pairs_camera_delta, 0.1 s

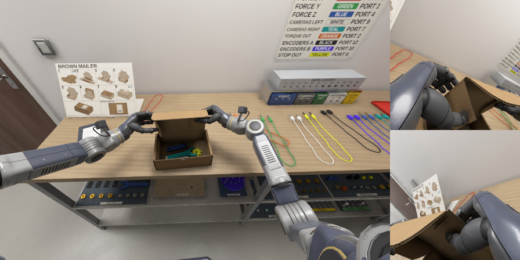R 10 -54 662, -97 22 13, -10 -81 57, 3, tips 15 31 123, 21 48 125, 5 50 125, -12 55 120, -27 51 109. L -162 -30 629, 94 2 33, 18 80 -57, 49, tips 15 -14 124, 21 -78 125, 4 -78 125, -12 -79 121, -27 -81 109. Base. Head -5 44. Camera 1475, 0 -72 -70

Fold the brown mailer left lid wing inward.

R: position x=-1 y=+4 z=+3 rotation rx=-0.2 ry=+0.3 rz=-0.3 grip=-3 thumb thumb_x=+0 thumb_y=+29 thumb_z=-12 index index_x=-3 index_y=-21 index_z=-11 middle middle_x=+0 middle_y=-11 middle_z=-7 ring ring_x=+0 ring_y=+0 ring_z=+0 little little_x=+1 little_y=-1 little_z=+0 | L: position x=+1 y=+0 z=+0 rotation rx=+0.2 ry=+0.2 rz=+0.0 grip=-1 thumb thumb_x=+0 thumb_y=-2 thumb_z=+1 index index_x=+0 index_y=+0 index_z=+0 ring ring_x=+0 ring_y=+0 ring_z=+0 | base forward=+0 left=+0 turn_left=+0.0 | head pan=-0.1 tilt=+0.0
